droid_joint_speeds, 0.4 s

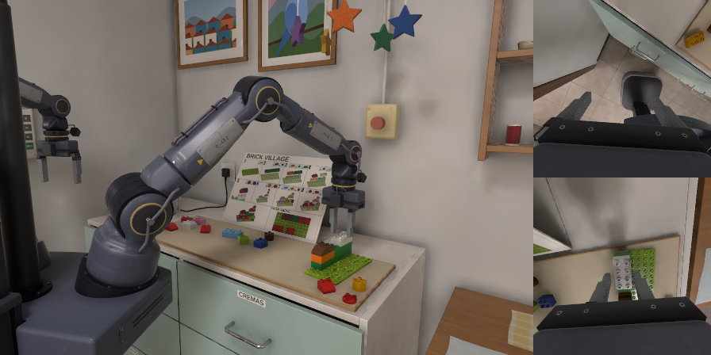R joints 40 35 -9 66 -9 65 -14, 414 -609 89, 0 0 -100, -50 -87 0, 40. L joints -18 2 -15 111 -21 69 11, 358 259 213, 0 0 -100, 0 -100 0, 110. Torso joints 537. Base. Camera -544 -595 400, 96 21 -17, 21 -98 0

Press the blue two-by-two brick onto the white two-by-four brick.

[-0.41, -0.29, -0.03, 0.60, -0.14, -0.21, 0.43, 0.63, 0.00, 0.00, 0.00, 0.00, 0.00, 0.00, 0.00, 0.00, 0.000, 0.000, 0.000, 0.000]
